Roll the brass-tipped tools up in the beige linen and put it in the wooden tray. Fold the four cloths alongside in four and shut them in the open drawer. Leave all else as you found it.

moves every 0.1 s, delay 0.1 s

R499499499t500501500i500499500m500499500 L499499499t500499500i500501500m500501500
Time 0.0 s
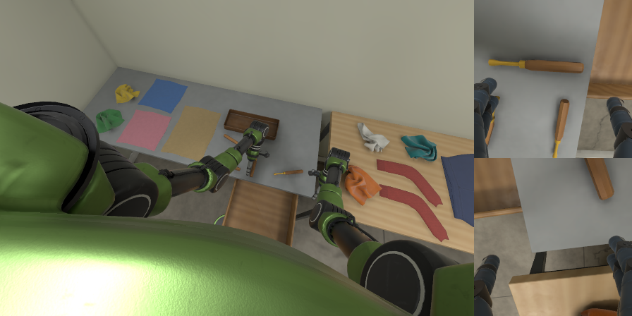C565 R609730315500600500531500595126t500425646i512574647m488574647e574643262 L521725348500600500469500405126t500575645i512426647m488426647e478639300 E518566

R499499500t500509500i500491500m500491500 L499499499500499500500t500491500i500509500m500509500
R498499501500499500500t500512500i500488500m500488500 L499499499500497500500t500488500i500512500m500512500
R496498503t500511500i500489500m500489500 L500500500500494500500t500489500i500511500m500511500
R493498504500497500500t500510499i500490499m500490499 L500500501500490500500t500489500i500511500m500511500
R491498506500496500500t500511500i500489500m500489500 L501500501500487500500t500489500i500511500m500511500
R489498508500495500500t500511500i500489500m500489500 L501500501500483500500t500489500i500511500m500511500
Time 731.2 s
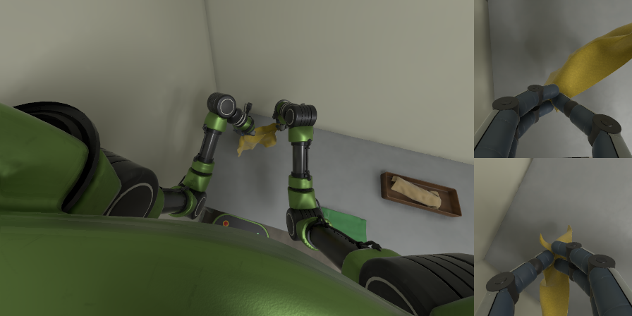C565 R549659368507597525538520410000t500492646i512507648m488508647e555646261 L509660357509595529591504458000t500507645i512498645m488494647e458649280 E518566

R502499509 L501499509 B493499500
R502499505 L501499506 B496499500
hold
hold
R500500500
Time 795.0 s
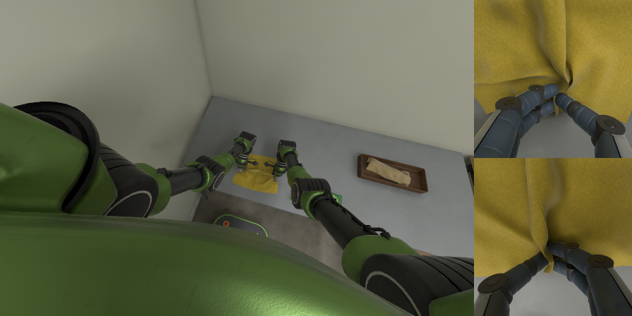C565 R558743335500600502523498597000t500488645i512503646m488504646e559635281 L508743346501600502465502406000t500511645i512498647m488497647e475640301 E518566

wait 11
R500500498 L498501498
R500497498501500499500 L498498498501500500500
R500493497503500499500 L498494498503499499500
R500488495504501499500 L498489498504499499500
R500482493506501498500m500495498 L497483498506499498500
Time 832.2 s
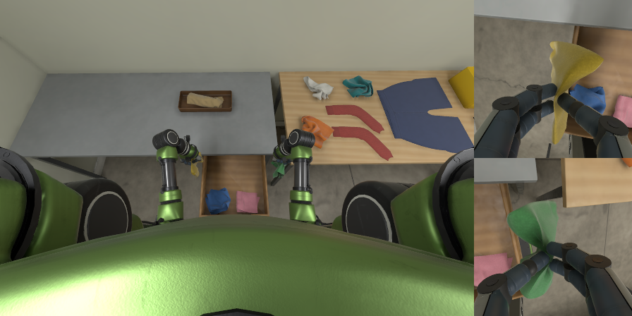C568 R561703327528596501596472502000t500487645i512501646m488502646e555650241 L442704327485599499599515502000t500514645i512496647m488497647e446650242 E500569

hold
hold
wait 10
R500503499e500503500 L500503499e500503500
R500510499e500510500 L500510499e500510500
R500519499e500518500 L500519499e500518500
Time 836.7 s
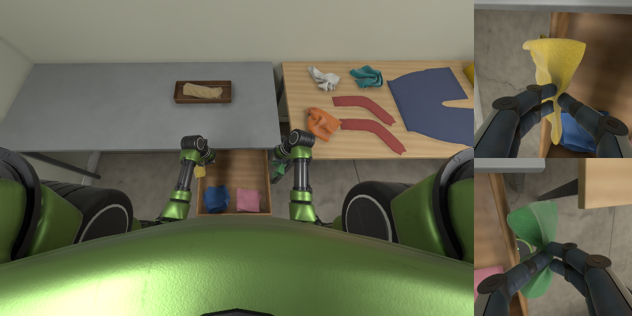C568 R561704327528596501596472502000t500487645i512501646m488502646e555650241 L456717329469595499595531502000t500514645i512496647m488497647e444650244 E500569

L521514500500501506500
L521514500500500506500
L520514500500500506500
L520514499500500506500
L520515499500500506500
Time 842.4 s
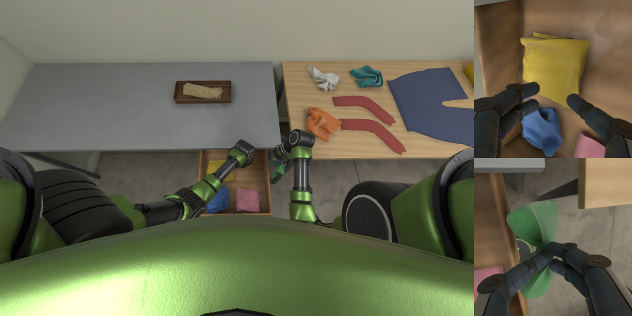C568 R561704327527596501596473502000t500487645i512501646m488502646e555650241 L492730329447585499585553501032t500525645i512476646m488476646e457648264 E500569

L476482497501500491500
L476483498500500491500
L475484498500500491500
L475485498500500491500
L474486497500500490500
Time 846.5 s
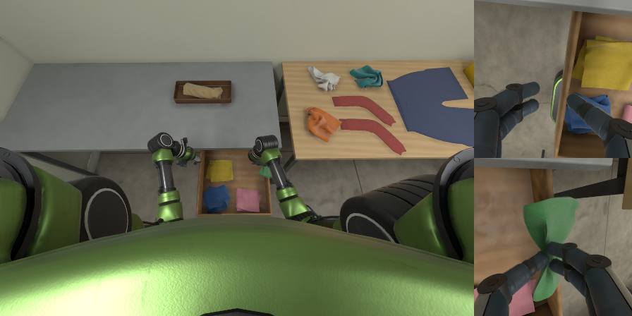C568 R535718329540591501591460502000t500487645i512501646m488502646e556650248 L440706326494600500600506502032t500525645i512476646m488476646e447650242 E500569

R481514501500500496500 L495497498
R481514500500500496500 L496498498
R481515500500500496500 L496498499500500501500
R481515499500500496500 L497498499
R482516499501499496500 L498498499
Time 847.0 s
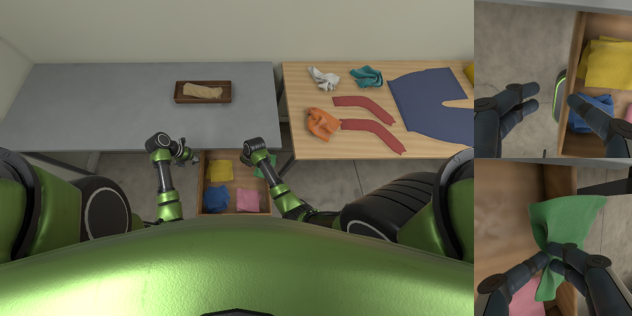C568 R527725330546589501589454502000t500487645i512501646m488502646e553650254 L438705325493600500600507502032t500525645i512476646m488476646e447650242 E500569

R482516499501500496500 L498498499
R483517498500500495500 L498498499
R483517499500500495500
R483517499500500495500 L499498499
R483517500501500496500 L499498499
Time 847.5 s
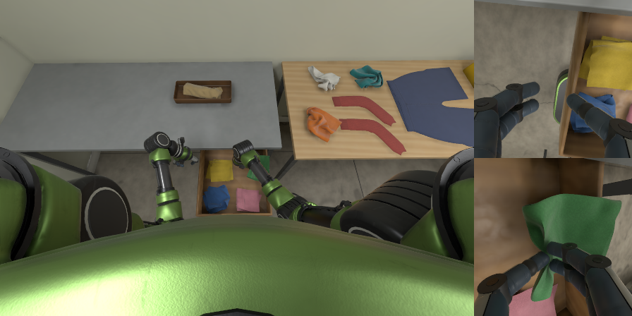C568 R521731330552585501585448502000t500487645i512501646m488502646e550649259 L437705325493600500600507502032t500525645i512476646m488476646e447650242 E500569

R483517499501500496500
R484517499500500496500 L499499499
R484517499500500496500
R484517499500500496500 L499499499
R483517499500500496500
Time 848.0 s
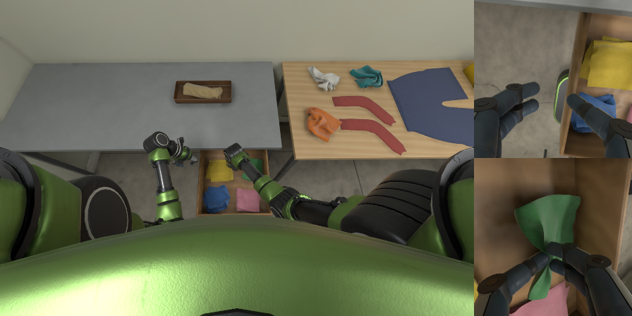C568 R514738330558581501581442502000t500487645i512501646m488502646e543647266 L437704325493600500600507502032t500525645i512476646m488476646e447650242 E500569

R483517499500500497500
R483517499501499497500
R484515499501500497500
R486513499 L501498499
R490509499500500498500
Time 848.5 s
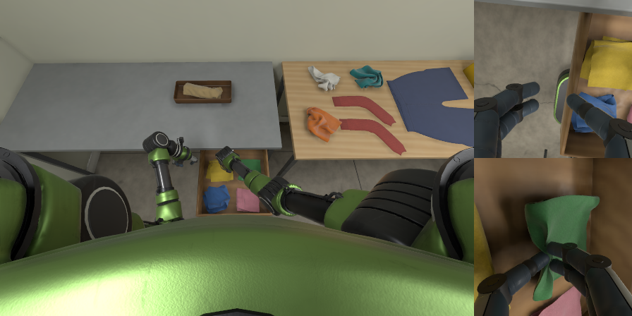C568 R507746330563578501578437502000t500487645i512501646m488502646e533643275 L437704325493600500600507502032t500525645i512476646m488476646e448650242 E500569

R494506499
R497503499
hold
hold
hold
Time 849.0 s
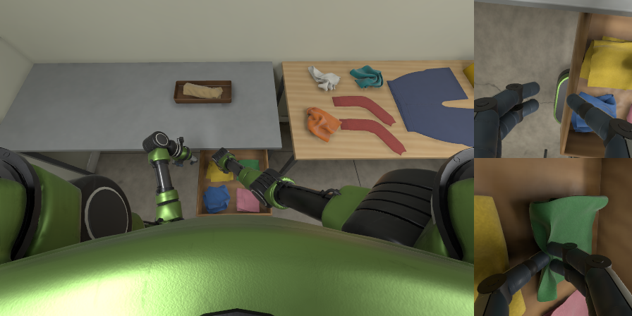C568 R504749329564577501577436502000t500487645i512501646m488502646e527640280 L437704325493600500600507502032t500525645i512476646m488476646e448650242 E500569

hold
hold
hold
R501500500
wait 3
R500498499
R499497499t500502498i500501499m500502499
R498496499t500494500i500513501m500513501
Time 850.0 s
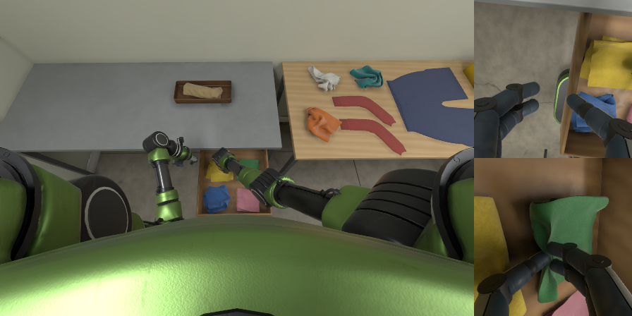C568 R504749330564577501577436502000t500487645i512501646m488502646e527640280 L437704325493600500600507502032t500525645i512476646m488476646e448650242 E500569

R497496499t500488501i500521501m500520501
R497496499i500520500m500519501
R497496499i500513500
R498495499
R498495499
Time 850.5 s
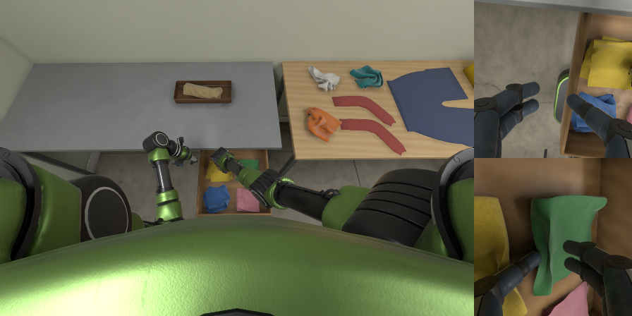C568 R503747330564577501577436502030t500476645i512523647m488523646e527640279 L437704325493600500600507502032t500525645i512476646m488476646e448650242 E500569

hold
hold
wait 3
R499498500
R496496500
R492493499
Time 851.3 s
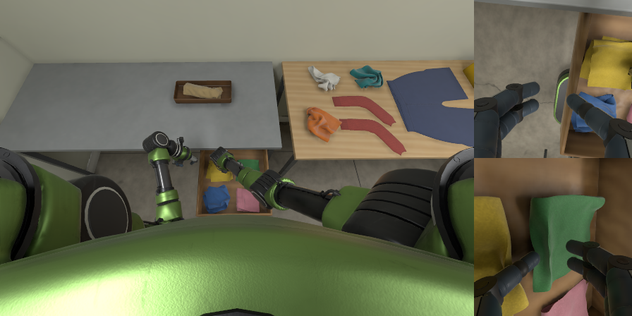C568 R502746330564577501577436502031t500475646i512524647m488524647e527640279 L437704325493600500600507502032t500525645i512476646m488476646e448650242 E500569

R488489499
R486484499
R487479499
R495476499500500503500
R503474499500500507500
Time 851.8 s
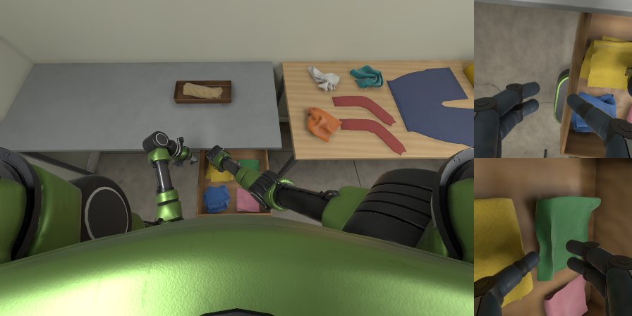C568 R497740330564577502577436502031t500475646i512524647m488524646e528641276 L437704325493600500600507502032t500525645i512476646m488476646e448650242 E500569

R512475499500500509500
R517476500500500510500 L501499499
R521477500500500509500
R522479500499500509500
R523480500499500508500
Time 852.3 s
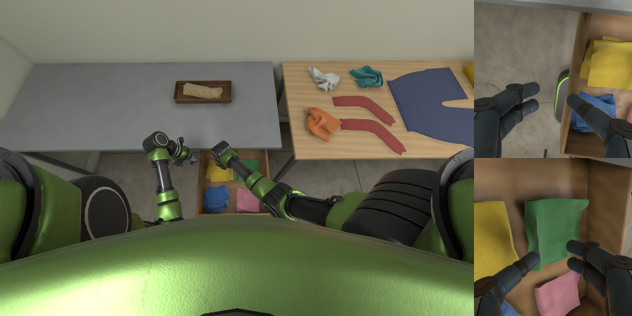C568 R500731330554584502584446502031t500475646i512524647m488524646e539646268 L437704325493600500600507502032t500525645i512476646m488476646e447650242 E500569

R523481499500500508500
R524481499501500509500
R524482499501500510500
R524482500501500510500
R524482500502500510500
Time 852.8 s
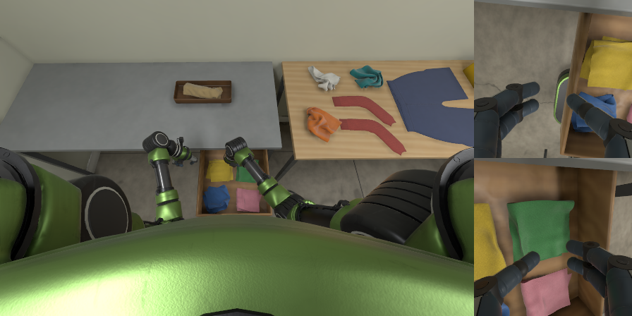C568 R510723330543590502590457502031t500475646i512524647m488524646e549649259 L437704325493600500600507502032t500525645i512476646m488476646e447650242 E500569

R525483500503499510500
R525484499503499510500
R526485499502499511500
R526485499502500511500
R526486500502500510500
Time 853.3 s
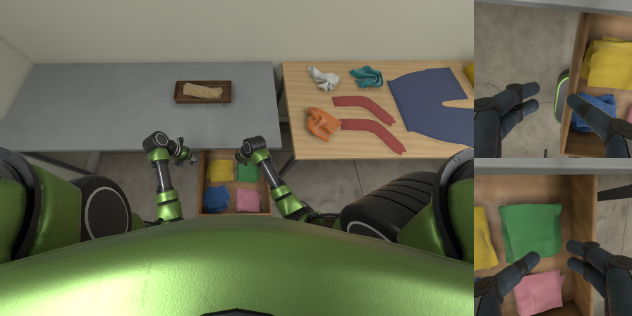C568 R519717330528596505596472502031t500475646i512524647m488524646e556650249 L437704325493600500600507502032t500525645i512476646m488476646e447650242 E500569

R526486500503500510500
R526487500503499510500
R527488499503499510500
R525490499502500509500
R523492499502500508500
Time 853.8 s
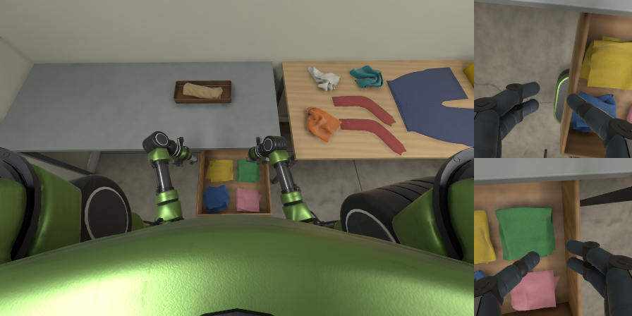C568 R530711331513599509599487502031t500475646i512524647m488524646e557650241 L437704325493600500600507502032t500525645i512476646m488476646e447650242 E500569

R517494500501500506500
R512496500501500504500
hold
hold
hold
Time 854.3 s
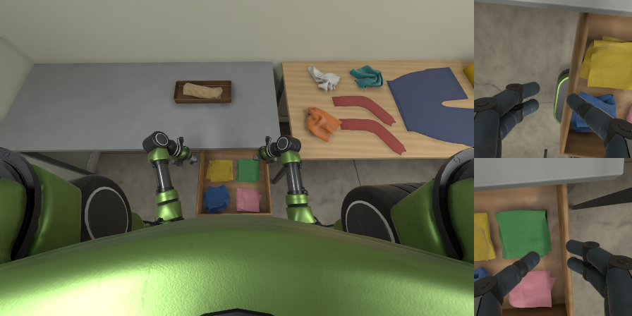C568 R537709331504599511600496501031t500475646i512524647m488524646e556649239 L437704325493600500600507502032t500525645i512476646m488476646e447650242 E500569

hold
B496500500
B483500500
B468500500
B460500500
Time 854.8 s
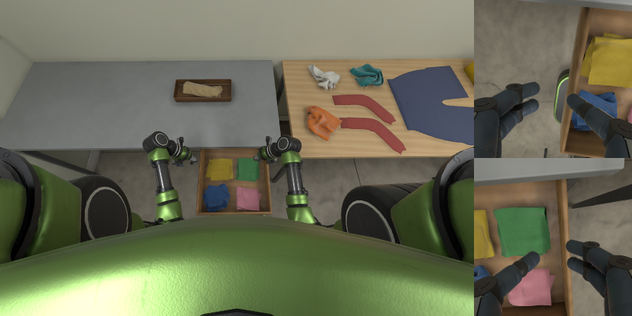C569 R537709329504599510600496501031t500475646i512524647m488524646e556649237 L437704323493600499600507502032t500525645i512476646m488476646e447649241 E500569

B463500500
B476500500
L500502505500500500500
hold
hold
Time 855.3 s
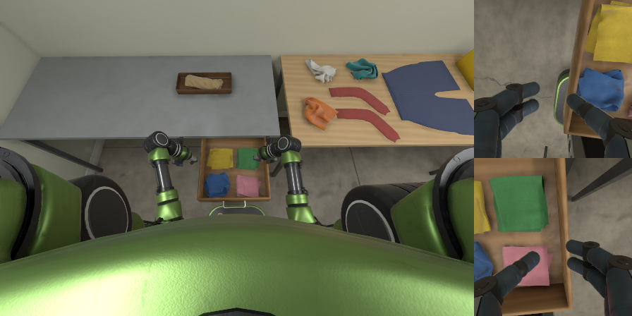C568 R537708333504599512600496501031t500475646i512524647m488524646e556650243 L437703328493600501600507502032t500525645i512476646m488476646e447650246 E500569

hold
hold
hold
hold
hold
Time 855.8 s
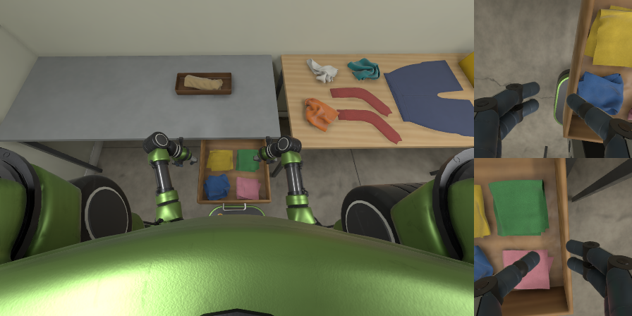C568 R537708331504599511600496501031t500475646i512524647m488524646e556649240 L437704326493600501600507502032t500525645i512476646m488476646e447650243 E500569

hold
hold
hold
hold
hold
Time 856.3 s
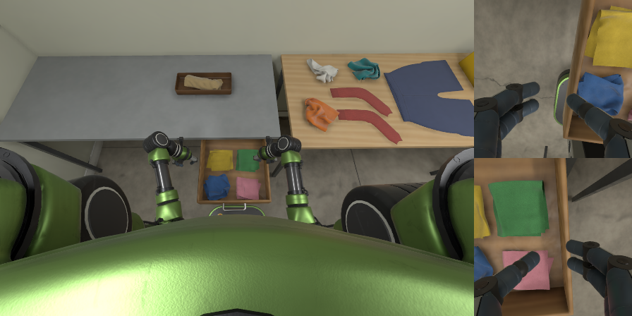C568 R537709331504599510600496501031t500475646i512524647m488524646e556649238 L437704325493600500600507502032t500525645i512476646m488476646e447650242 E500569

L502499498t500508500i500492500m500492500
L505500497501500499500t500516500i500484500m500484500
L510501495503499498500t500523500i500477500m500477500
L515501491505499498500t500522500i500478500m500477500
L520502488506498497500i500485500m500485500
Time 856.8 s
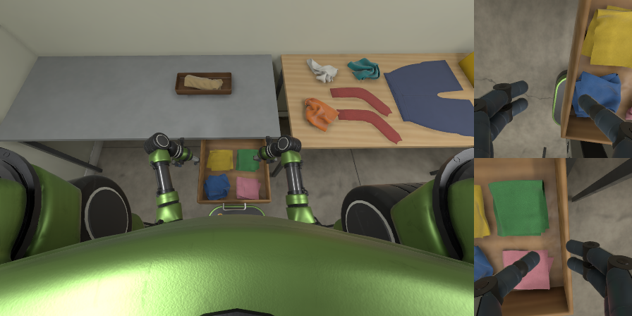C568 R537709331504599511600496501031t500475646i512524647m488524646e556649239 L439704324494600502600506502068t500543646i512458647m488458647e448650241 E500569

L523503485507498497500
L524504485508498496500
L525505486508498496500
L525506486508498496500
L525507486508498496500
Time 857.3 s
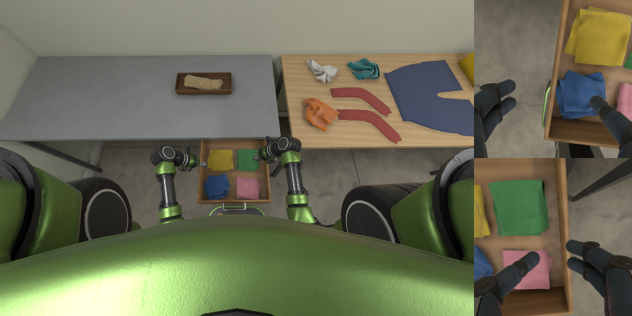C568 R537709331504599511600496501031t500475646i512524647m488524646e556649239 L448706320498599512600501506089t500554646i512448647m488448647e450648229 E500569

L525507486508498495500
L525508486508498495500
L525509486508497496500
L525510486508497497500
L524512487508497497500
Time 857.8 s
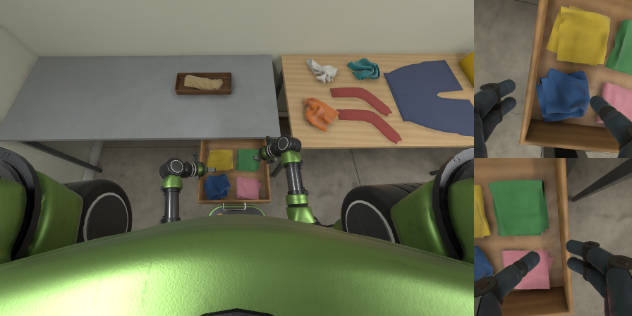C568 R537709331504599511600496501031t500475646i512524647m488524646e556649239 L459709314504597523599494509089t500554646i512448647m488448647e449644217 E500569

L523513487508497497500
L523514488508497497500
L522515488507497498500
L520514489507497498500
L517513490506498498500
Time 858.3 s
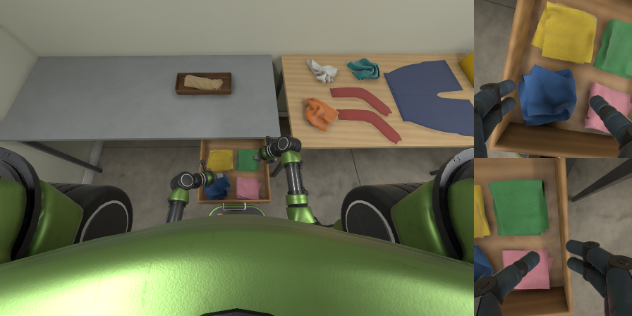C568 R537709331504599511600496501031t500475646i512524647m488524646e556649239 L469715310506594533599490512089t500554646i512448647m488448647e443640207 E500569

L513510493505498498500
L509507495
hold
hold
hold
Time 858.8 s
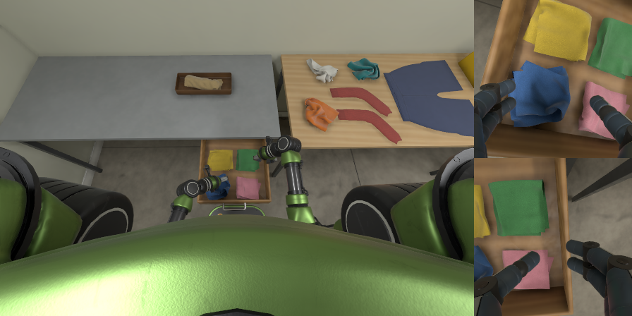C568 R537709331504599511600496501031t500475646i512524647m488524646e556649239 L473719308506592538598487514089t500554646i512448647m488448647e436638205 E500569

L500500499501500500500
hold
hold
hold
L502501500499501500500t500496500i500504500m500504500
L505502500498501501500t500488500i500511500m500511500
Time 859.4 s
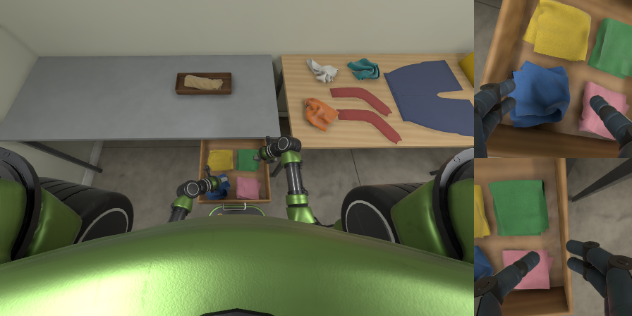C568 R537709331504599511600496501031t500475646i512524647m488524646e556649239 L473719307506592539598487514089t500554646i512448647m488448647e436638205 E500569

L509505500495501502500t500488500i500512500m500512500
L513508499493502503500t500488500i500512500m500512500
L515512499490503504500t500488500i500512500m500512500
L517515499489503505500t500488500i500512500m500512500
L517517499487503505500t500489500i500512500m500512500
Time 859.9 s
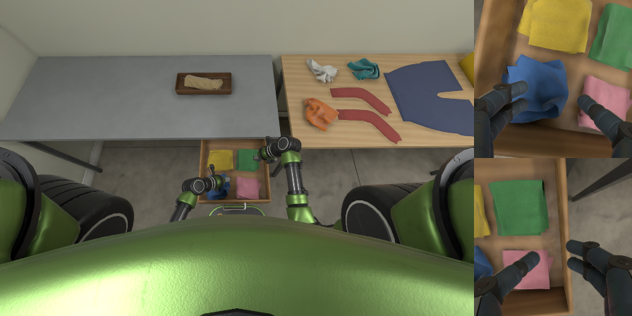C568 R537709331504599511600496501031t500475646i512524647m488524646e556649239 L478722307504595530599492512055t500536646i512464647m488464647e433640210 E500569

L517518499487503505500t500491498i500507499m500507499
L516519499487503505500t500497500i500503500m500503500
L515520499488503505500t500492498i500507498m500507498
L513522499489503504500t500483494i500514496m500514496
L511523499491503502500t500496499i500504499m500504499
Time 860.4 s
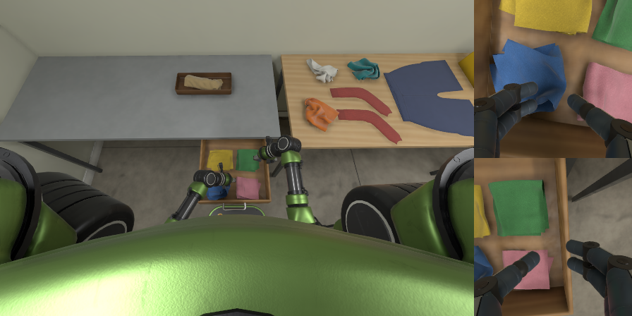C568 R537709331504599511600496501031t500475646i512524647m488524646e556649239 L484730306497599512600502508031t500524644i512476646m488476646e433645223 E500569

L509523499493503501500t500507503i500496502m500496502
L508523499494502501500t500511504
L507522499495502501500
L506520499495501501500i500498500m500498500
L504515499
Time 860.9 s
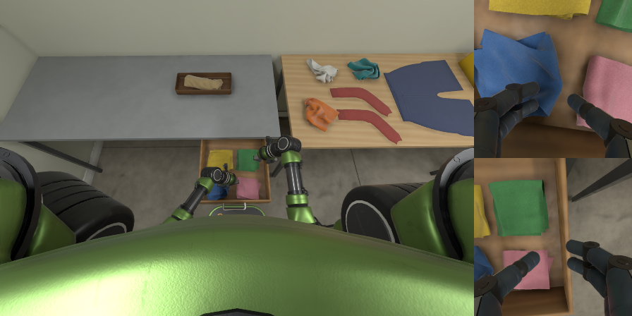C568 R537709331504599511600496501031t500475646i512524647m488524646e556649239 L488740306495600503600505505035t500526645i512475647m488475647e437648233 E500569

L502510499498501500500
hold
L500502499
hold
hold
hold
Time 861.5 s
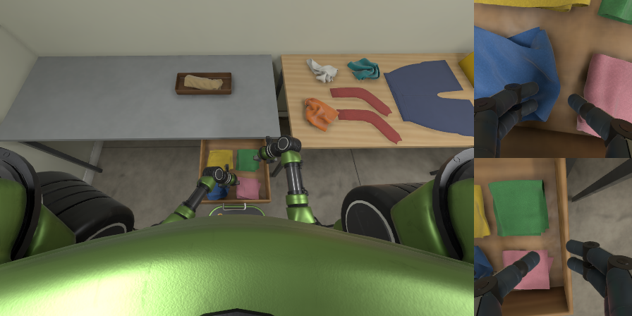C568 R537709331504599511600496501031t500475646i512524647m488524646e556649239 L488744306495600500600505503036t500527645i512474646m488474646e438649236 E500569

L500501500
L499502500
L499505500500499500500
L498508500
L498510500
L497512500500499500500
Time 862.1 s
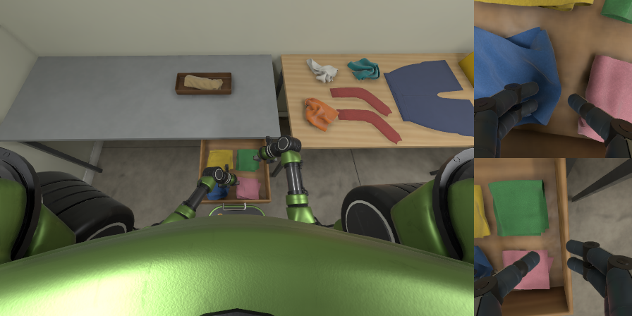C568 R537709331504599511600496501031t500475646i512524647m488524646e556649239 L488746306495600500600505504036t500527645i512474646m488474646e439649237 E500569

L497512500
L498511500500499500500
L499508500
L499505500
hold
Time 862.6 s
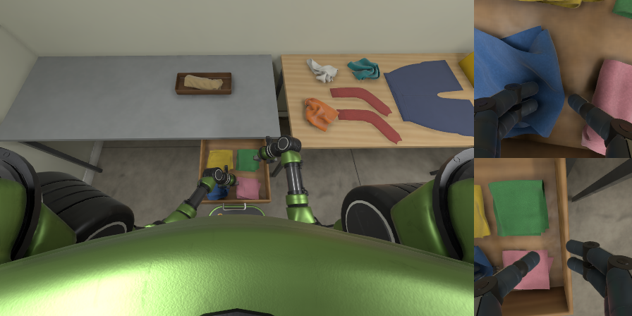C568 R537709331504599511600496501031t500475646i512524647m488524646e556649239 L487751306495600500600505505036t500527645i512474646m488474646e440649239 E500569

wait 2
L500500499
L500501499
L500502499
L500503499
L500503499
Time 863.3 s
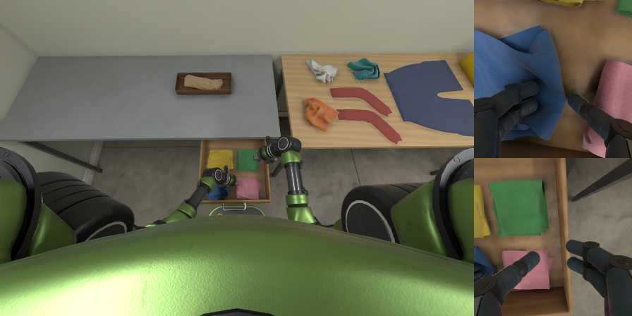C568 R537709331504599511600496501031t500475646i512524647m488524646e556649239 L487751306495600500600505505036t500527645i512474646m488474646e440649240 E500569

L499503499
L499504499
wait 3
L499503499t500496500i500504500m500504500
hold
L499502499i500504500m500504500
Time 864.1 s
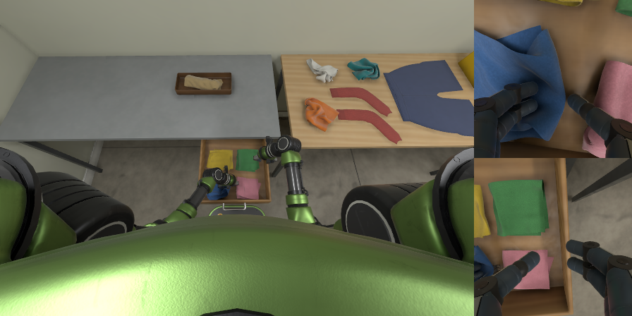C568 R537709331504599511600496501031t500475646i512524647m488524646e556649239 L487752307495600500600505505035t500526645i512474646m488474646e440649240 E500569

Lt500496500i500504500m500504500
Lt500496500i500504500m500504500
Lt500496500i500504500m500504500
Lt500496500i500504500m500504500
Lt500496500i500504500m500504500
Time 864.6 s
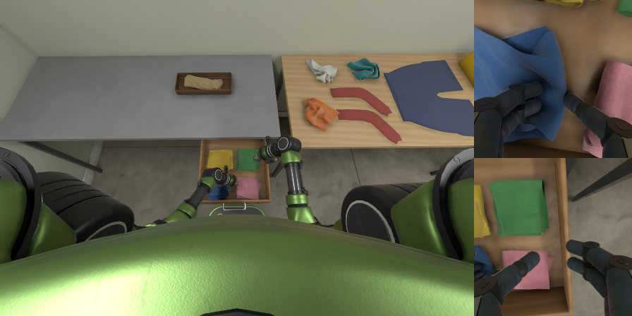C568 R537709331504599511600496501031t500475646i512524647m488524646e556649239 L487752307495600500600505505025t500521645i512479646m488479646e440649240 E500569

Lt500496500m500504500
Lt500496500i500504500m500504500
Lt500496500m500504500
Lt500496500i500504500m500504500
Lt500496500m500499500
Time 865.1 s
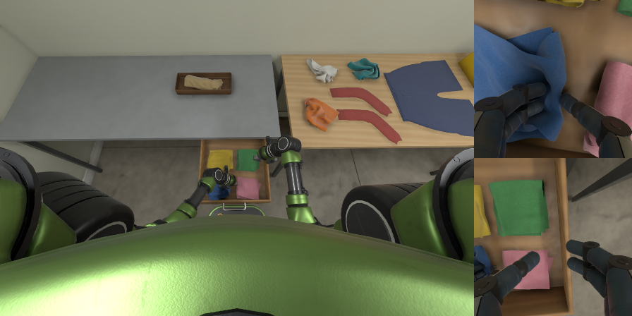C568 R537709331504599511600496501031t500475646i512524647m488524646e556649239 L487752307495600500600505505015t500515645i512483646m488482646e440649240 E500569

Lt500496500i500504500m500499500
Lt500495500i500504500
Lt500495500
Lt500495500i500502500
Lt500494499i500499500
Lt500494499
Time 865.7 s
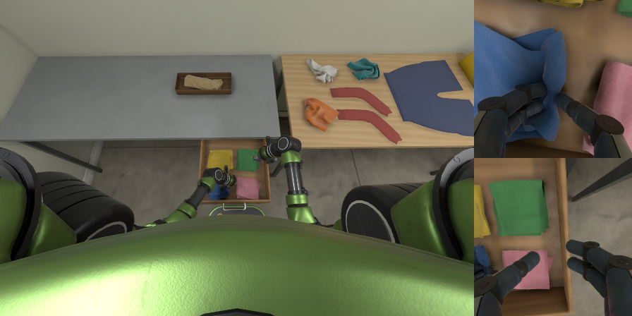C568 R537709331504599511600496501031t500475646i512524647m488524646e556649239 L487752307495600500600505505010t500510646i512485647m488481646e440649240 E500569

Lt500494499
L500501499t500495500
Lt500499499
L499502499t500496497i500503499m500503499
Lt500492496i500506499m500506499
Li500507498m500507498
hold
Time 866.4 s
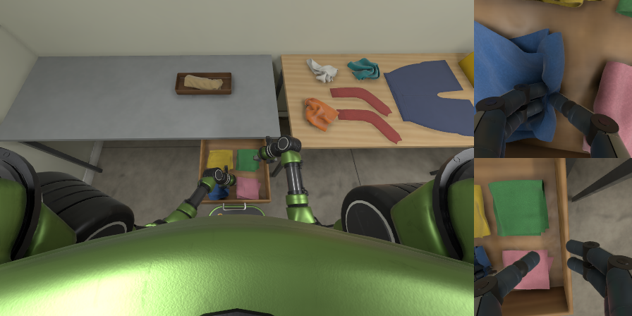C568 R537709331504599511600496501031t500475646i512524647m488524646e556649239 L487752307495600500600505505003t500504645i512485646m488483646e440649240 E500569

L500502498t500493497
hold
hold
hold
hold
hold
hold
L499503498
hold
L499502498m500505499
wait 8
L499499499
L499497499
L498492498
L498486498
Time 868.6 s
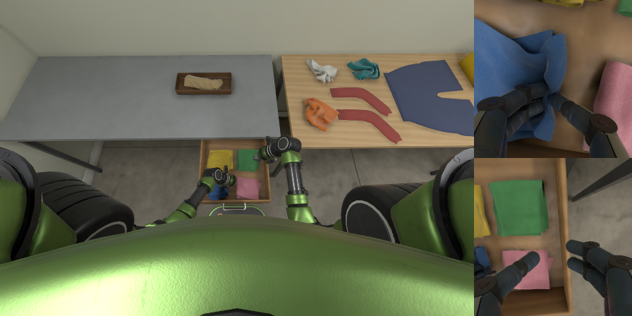C568 R537709331504599511600496501031t500475646i512524647m488524646e556649239 L487751307495600500600505505002t500504645i512486646m488484646e440649240 E500569

L497480498
L496476499500499500500
L495475499
L494474499500500501500
L494474500
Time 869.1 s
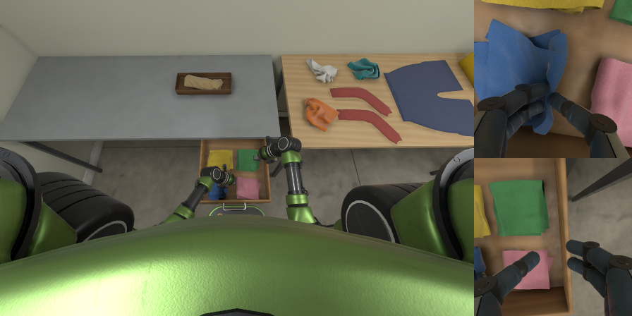C568 R537709331504599511600496501031t500475646i512524647m488524646e556649239 L486744306495600500600505506002t500503645i512486646m488484646e438649235 E500569

L493474499
L493475499
L492475499
L492475499499501501500
L492475500
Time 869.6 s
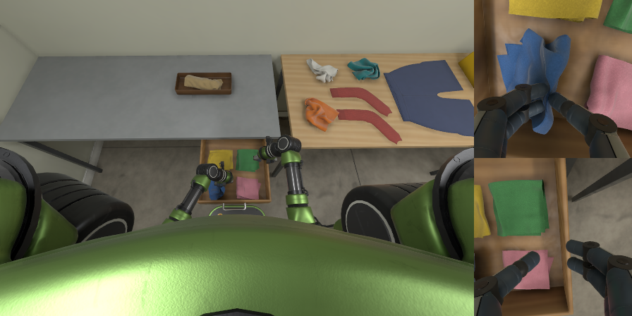C568 R537709331504599511600496501031t500475646i512524647m488524646e556649239 L482732306494600500600506505002t500503645i512486646m488484646e437647229 E500569

L492475500
L491475499
L490475499500500501500
L490475499
L491475499500501501500
